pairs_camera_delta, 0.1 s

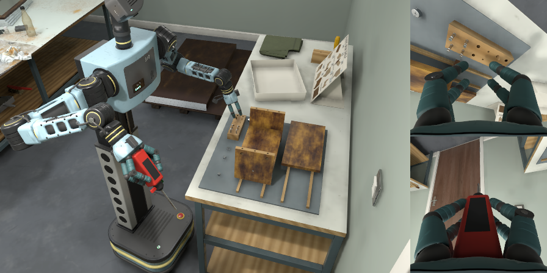R -157 110 1052, 64 76 12, 55 -56 62, 35, tips 18 -27 129, 19 24 130, -19 25 130, -19 -25 130. L 161 -129 1897, 35 71 61, -16 -59 79, 34, tips 18 25 131, 19 -25 131, -19 -25 131, -19 25 131. Base. Camera 1277, -3 -76 -65

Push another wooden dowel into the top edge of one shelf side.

R: position x=+0 y=-1 z=+0 rotation rx=+0.0 ry=+0.0 rz=+0.1 grip=-15 thumb thumb_x=+0 thumb_y=+31 thumb_z=-14 index index_x=+2 index_y=-45 index_z=-29 middle middle_x=+2 middle_y=-45 middle_z=-28 ring ring_x=+2 ring_y=+44 ring_z=-28 | L: position x=+5 y=-36 z=+21 rotation rx=+3.1 ry=+7.2 rz=+4.9 grip=+1 thumb thumb_x=+0 thumb_y=-1 thumb_z=+0 middle middle_x=+0 middle_y=-1 middle_z=+0 ring ring_x=+0 ring_y=+1 ring_z=+0 | base forward=+0 left=+0 turn_left=+0.0
